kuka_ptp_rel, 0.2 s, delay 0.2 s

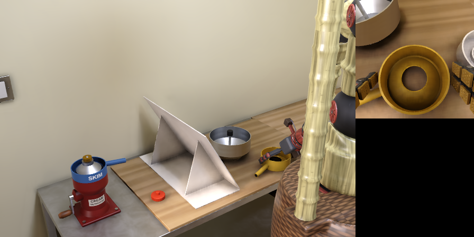R joints 30 -2 96 71 138 31 14, 529 -176 822, 67 1 -74, 1 -100 0, 132. Torso joints 323. Camera -569 737 1656, 82 -37 -43, -43 -90 -3

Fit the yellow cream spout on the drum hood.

GRIP(110.0)
